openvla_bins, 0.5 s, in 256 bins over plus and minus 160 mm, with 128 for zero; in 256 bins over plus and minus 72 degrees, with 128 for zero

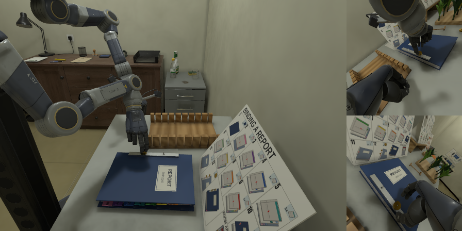R -120 114 778, -1 88 47, 29 46 -84, 42, tips 15 18 124, 23 75 125, 6 75 126, -10 41 65, -22 40 59. L -184 19 932, -21 94 27, -87 -30 40, 0, tips 15 -42 124, 22 -51 126, 4 -49 125, -12 -51 122, -28 -53 109. Base. Camera 561, 1 -88 -48

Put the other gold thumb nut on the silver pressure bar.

124 130 114 128 129 128 112 128 128 128 128 128 128 128 128 128 128 127 129 128 128 128 128 128 128 128 128 128 1 128 128 128 128 128 128 128 128 128 128 128 128 128 128 128 128 128 128
